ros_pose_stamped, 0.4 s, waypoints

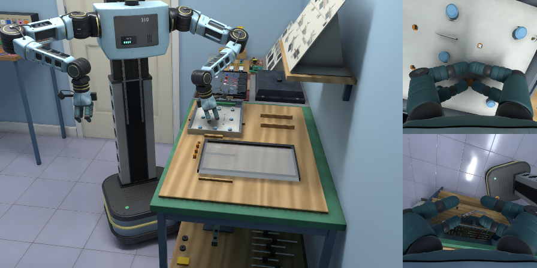R 372 -290 110, -1 -1 -100, -97 26 0, 28, tips 19 -22 109, 19 22 109, -19 23 109, -19 -23 109. L 401 259 27, 7 26 -96, 96 -26 0, 0, tips 19 6 110, 19 -8 109, -19 -10 110, -19 10 110. Base. Camera 1775 -388 777, -81 35 -47, 38 92 2
right_pose: {position: {x: 0.3723, y: -0.2900, z: 0.1104}, orientation: {x: 0.610, y: -0.793, z: 0.003, w: 0.007}}
right_gripper: {position: 0.0285}
right_thumb: {thumb_x: 0.0186, thumb_y: -0.0223, thumb_z: 0.1092}
right_index: {index_x: 0.0186, index_y: 0.0224, index_z: 0.1091}
right_middle: {middle_x: -0.0186, middle_y: 0.0227, middle_z: 0.1089}
right_ring: {ring_x: -0.0186, ring_y: -0.0227, ring_z: 0.1090}
left_pose: {position: {x: 0.4011, y: 0.2587, z: 0.0268}, orientation: {x: -0.788, y: -0.601, z: -0.108, w: 0.083}}
left_gripper: {position: 0.0000}
left_thumb: {thumb_x: 0.0185, thumb_y: 0.0061, thumb_z: 0.1097}
left_index: {index_x: 0.0186, index_y: -0.0083, index_z: 0.1093}
left_middle: {middle_x: -0.0186, middle_y: -0.0101, middle_z: 0.1100}
left_ring: {ring_x: -0.0186, ring_y: 0.0103, ring_z: 0.1101}
base: {forward: 0.0000, left: 0.0000, turn_left: 0.000}

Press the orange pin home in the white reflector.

right_pose: {position: {x: 0.3721, y: -0.2900, z: 0.1104}, orientation: {x: 0.610, y: -0.793, z: 0.004, w: 0.006}}
right_gripper: {position: 0.0286}
right_thumb: {thumb_x: 0.0186, thumb_y: -0.0223, thumb_z: 0.1091}
right_index: {index_x: 0.0186, index_y: 0.0221, index_z: 0.1089}
right_middle: {middle_x: -0.0186, middle_y: 0.0233, middle_z: 0.1095}
right_ring: {ring_x: -0.0186, ring_y: -0.0226, ring_z: 0.1090}
left_pose: {position: {x: 0.4009, y: 0.2591, z: 0.0115}, orientation: {x: -0.788, y: -0.601, z: -0.108, w: 0.084}}
left_thumb: {thumb_x: 0.0185, thumb_y: 0.0042, thumb_z: 0.1073}
left_index: {index_x: 0.0186, index_y: -0.0064, index_z: 0.1079}
left_middle: {middle_x: -0.0186, middle_y: -0.0059, middle_z: 0.1067}
left_ring: {ring_x: -0.0186, ring_y: 0.0061, ring_z: 0.1068}
